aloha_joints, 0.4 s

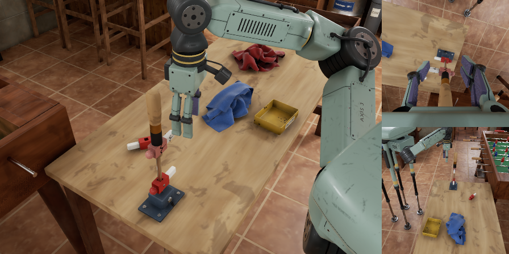R joints 54 117 -59 110 127 -106 34, 585 70 329, 0 0 -100, -56 83 0, 70. Torso joints 618. Base. Camera 96 417 806, 62 -45 -64, -58 -81 0
[0.947, 2.037, -1.034, 1.917, 2.219, -1.849, 0.596, 0.58, 0.618, 0.000, 0.000, 0.000]

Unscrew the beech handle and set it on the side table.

[0.888, 2.045, -1.076, 1.860, 2.193, -1.847, 0.584, 0.38, 0.618, 0.000, 0.000, 0.000]
